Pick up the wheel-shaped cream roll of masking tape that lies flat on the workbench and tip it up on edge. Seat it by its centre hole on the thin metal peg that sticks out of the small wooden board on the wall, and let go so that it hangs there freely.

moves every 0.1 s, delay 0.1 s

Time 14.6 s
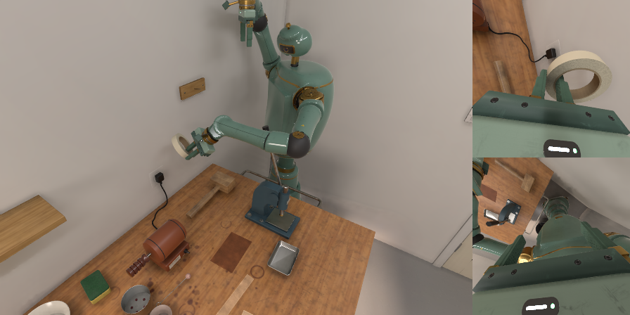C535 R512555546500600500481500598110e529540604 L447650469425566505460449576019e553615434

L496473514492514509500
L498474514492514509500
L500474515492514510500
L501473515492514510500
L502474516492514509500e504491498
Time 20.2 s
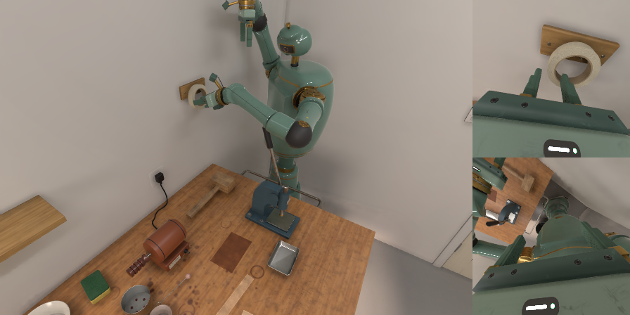C535 R512555546500600500481500598110e529540604 L459607511422534552556502583038e553605434

L528490484
L519493490
L510497495
hold
hold
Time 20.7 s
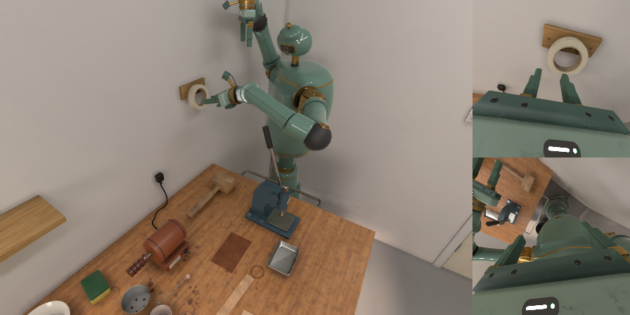C535 R512555546500600500481500598110e529540604 L472603503422534552556502583038e568604429

hold
hold
hold
hold
hold
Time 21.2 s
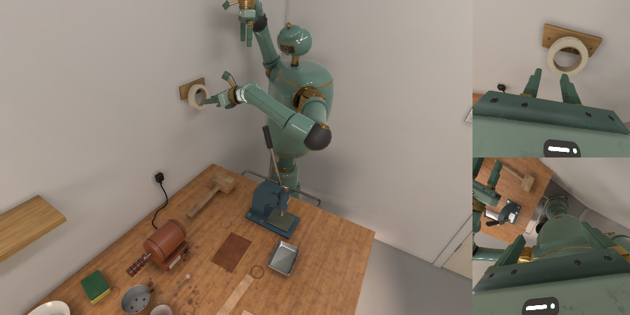C535 R512555546500600500481500598110e529540604 L472603503422534552556502583038e568604429

hold
hold
hold
hold
hold
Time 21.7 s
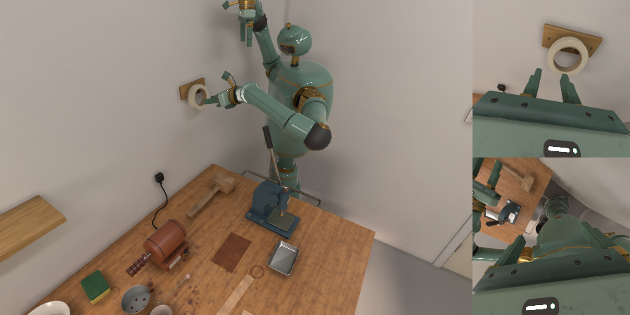C535 R512555546500600500481500598110e529540604 L472603503422534552556502583038e568604429

done
